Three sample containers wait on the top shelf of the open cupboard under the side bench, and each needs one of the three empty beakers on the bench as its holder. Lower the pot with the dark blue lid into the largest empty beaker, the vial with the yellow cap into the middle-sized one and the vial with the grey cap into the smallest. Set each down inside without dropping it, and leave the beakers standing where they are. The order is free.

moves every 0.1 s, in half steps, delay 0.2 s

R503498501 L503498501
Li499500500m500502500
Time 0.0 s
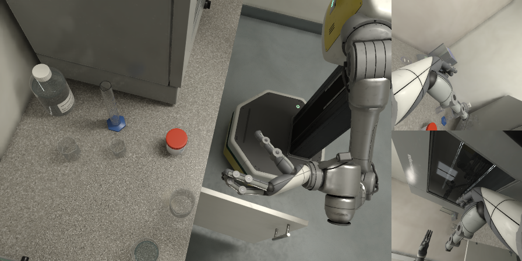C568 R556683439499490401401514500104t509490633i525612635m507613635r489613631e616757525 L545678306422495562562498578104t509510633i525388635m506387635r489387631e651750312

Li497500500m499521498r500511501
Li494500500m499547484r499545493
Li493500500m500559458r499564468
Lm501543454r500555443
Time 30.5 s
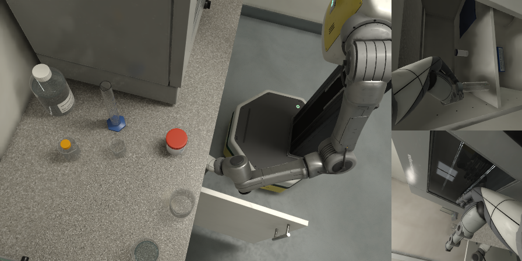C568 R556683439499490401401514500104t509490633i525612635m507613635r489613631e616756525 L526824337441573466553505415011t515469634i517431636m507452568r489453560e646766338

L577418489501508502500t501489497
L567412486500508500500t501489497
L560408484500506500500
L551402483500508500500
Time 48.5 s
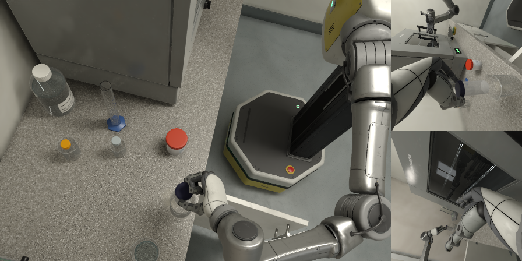C568 R556683439499490401401514500104t509490633i525612635m507613635r489613631e616756526 L515715294434573516481505402027t513481634i517424635m507452568r489453560e620698277

Lt499488498
Lt499488498
Lt499488498
L505496502t499488498
Lt499488498
Lt499488498
L503498503t499488498
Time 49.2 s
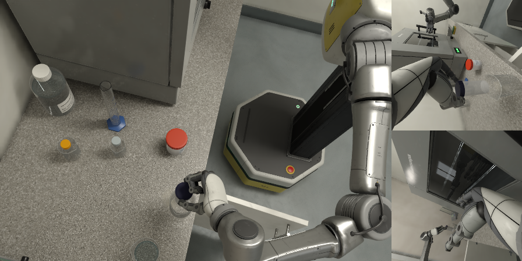C568 R556683439499490401401514500104t509490633i525612635m507613635r489613631e616756526 L515715294434573516481504402027t513481634i517424635m507452568r489453560e621698277

Lt499488498
L503504501t499488498
L503514501t499488498
L503526501t499488498
L504536501t499488498
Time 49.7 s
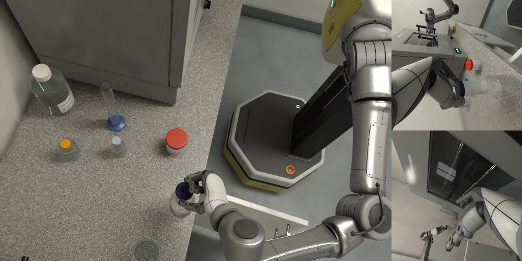C568 R556683439499490401401514500104t509490633i525612635m507613635r489613631e616756526 L516716294434573516481504402027t513481634i517424635m507452568r489453560e621698277

L503544501t499488498
L503552501t499488498
L503556503t499488498
L503554503t499488498
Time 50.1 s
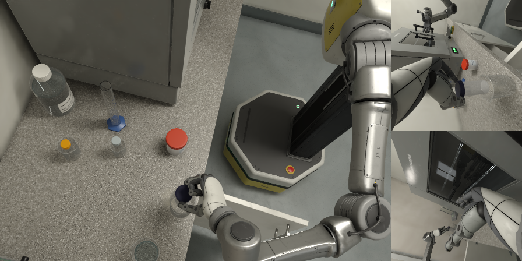C568 R556683439499490401401514500104t509490633i525612635m507613635r489613631e616756526 L516724294434573516481504402027t513481634i517424635m507452568r489453560e622702278

L503550503t499488498
L503540501t499488498
L503530501t499488498
L503516501t499488498e496518508
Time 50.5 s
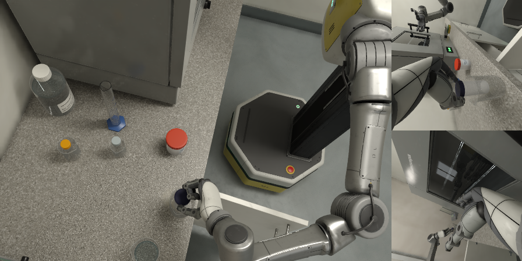C568 R556683439499490401401514500104t509490633i525612635m507613635r489613631e616756526 L515736294434573516481504402027t513481634i517424635m507452568r489453560e622707280

L503508503t499488498e496514506
L503504503t499488498
L503504501t499488498
Lt499487498
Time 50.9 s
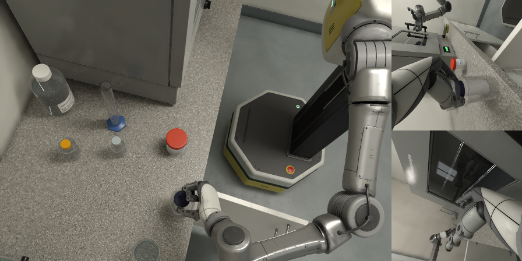C568 R556683439499490401401514500104t509490633i525612635m507613635r489613631e616756526 L515741294434573516481504402027t513481634i517424635m507452568r489453560e622711281

L503502501500500500500t499487499
Lt499487499
Lt499487498
Lt498487498
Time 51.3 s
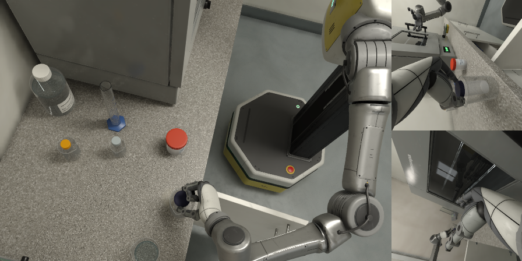C568 R556683439499490401401514500104t509490633i525612635m507613635r489613631e616756526 L516741294433573516481505402027t513481634i516424635m507452568r489453560e622711281

Lt498487498
L503498501500500500500t498488498
Lt498488498
Lt498488498
Lt498487498
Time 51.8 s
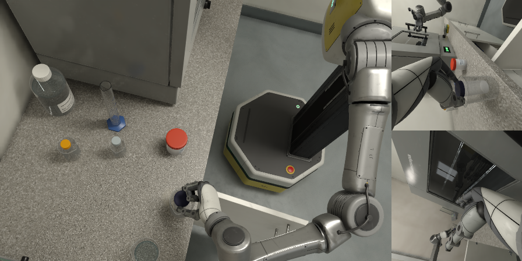C568 R556683439499490401401514500104t509490633i525612635m507613635r489613631e616756526 L516741294433573517481505402027t513481634i516424635m507452568r489453560e622711281

Lt498487498
Lt498487498
L503498501t498487498
Lt498487498
Lt498491499i501508499
Lt499497500i500502500
Lt500501500i500499500
hold
Lt500501500
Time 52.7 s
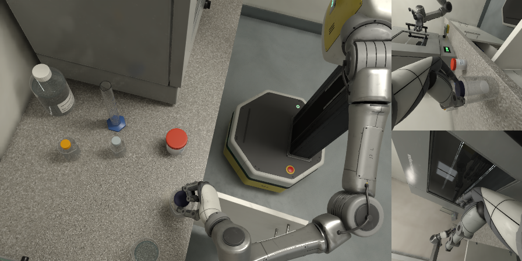C568 R556683439499490401401514500104t509490633i525612635m507613635r489613631e616756526 L516741294433573517481505402028t513482634i516423636m507452568r489453560e622711281

Lt500501500i500499500
Lt499504500i500497500
Li500496500
Lt499505500i500498500
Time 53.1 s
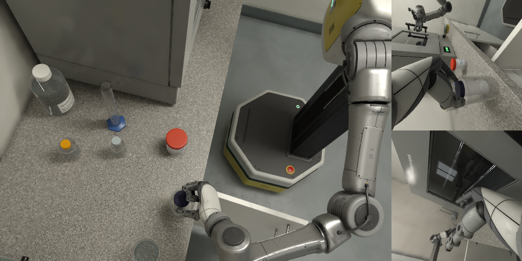C568 R556683439499490401401514500104t509490633i525612635m507613635r489613631e616756526 L516741294433573516481505402030t513483634i516421635m507452568r489453560e622711281

hold
L503492501i500498500m500500501r500501501
L507474502t499505499i500493500m500501506r500502505
L511456502497500499500t499503499r500503507
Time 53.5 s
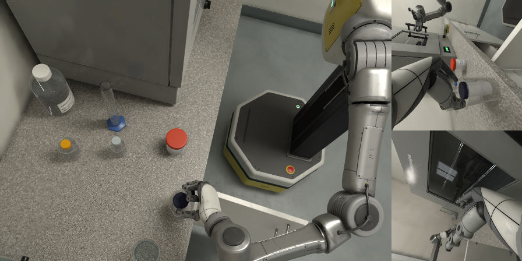C568 R556683439499490401401514500104t509490633i525612635m507613635r489613631e616756526 L516741294433573516481505402036t512487634i516419635m507452568r489453560e622711281

L522452507499502496500t500500499m500500507r500503507
L531456514498504494500t500497500m500500506r500501506
L542456527498506490500m500500506r500500504
L550454537497506486500
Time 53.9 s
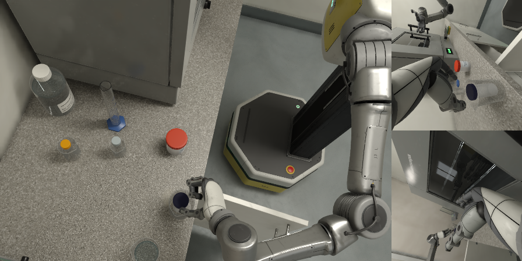C568 R556683439499490401401514500104t509490633i525612635m507613635r489613631e616756526 L518734294434574516481504402042t512490633i516412635m507453574r489456567e624707280

L553452540496508484500t500499500
L550452539497508486500r500500501
L542458534498508488500
L535470526498506490500
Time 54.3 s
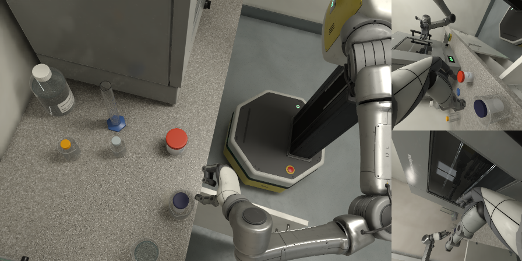C568 R556683439499490401401514500104t509490633i525612635m507613635r489613631e616756526 L529724302443580517476504403039t512488634i516412635m507453580r489456571e629699277

L520482514
hold
hold
hold
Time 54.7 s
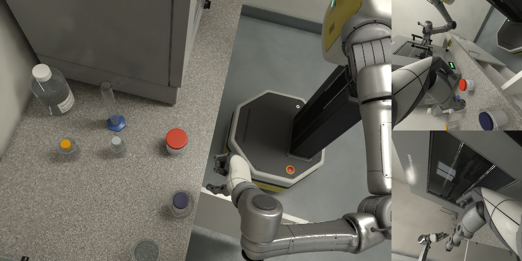C568 R556683439499490401401514500104t509490633i525612635m507613635r489613631e616756526 L535719306448584517474504404039t512487634i516412635m507453580r489456571e632694276

hold
hold
hold
hold
